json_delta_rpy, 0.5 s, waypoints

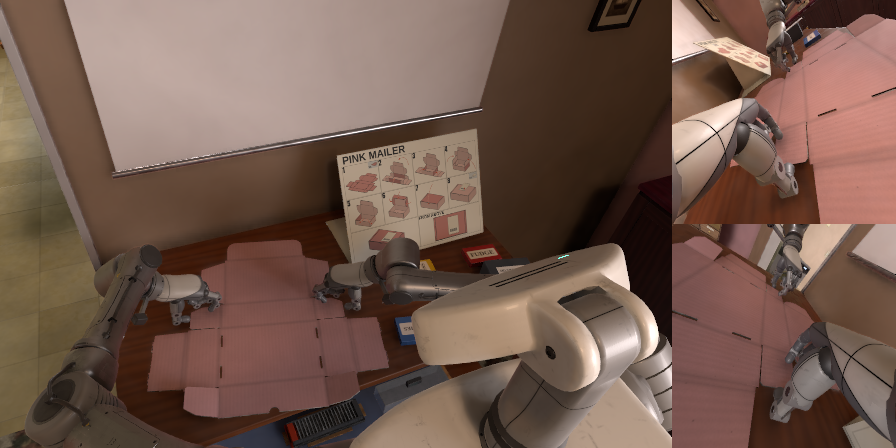R 622 -68 766, 7 12 -99, 54 83 14, 27, tips 15 21 122, 17 81 123, 6 47 80, -10 44 71. L 694 248 767, 1 -14 -99, -13 98 -14, 26, tips 15 -21 122, 17 -80 124, 6 -47 80, -11 -43 71. Base. Camera -63 258 1745, 67 -30 -68, -36 -93 6

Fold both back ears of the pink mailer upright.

{"right": {"position": {"x": 2.2, "y": 9.7, "z": -0.5}, "rotation": {"roll": 0.1, "pitch": 0.0, "yaw": 0.0}, "grip": 0.15, "thumb": {"thumb_x": 0.0, "thumb_y": 1.1, "thumb_z": 1.0}, "index": {"index_x": -0.4, "index_y": 0.1, "index_z": 0.0}, "middle": {"middle_x": 0.0, "middle_y": 0.0, "middle_z": -0.7}, "ring": {"ring_x": 0.0, "ring_y": 0.0, "ring_z": 0.1}}, "left": {"position": {"x": -1.7, "y": -9.0, "z": -2.0}, "grip": 0.15, "thumb": {"thumb_x": 0.3, "thumb_y": -1.3, "thumb_z": 1.2}, "index": {"index_x": -0.3, "index_y": 0.3, "index_z": 0.0}, "middle": {"middle_x": 0.0, "middle_y": 0.0, "middle_z": -0.1}, "ring": {"ring_x": 0.0, "ring_y": 0.0, "ring_z": 0.4}}, "base": {"forward": 0.1, "left": 0.0, "turn_left": 0.0}}
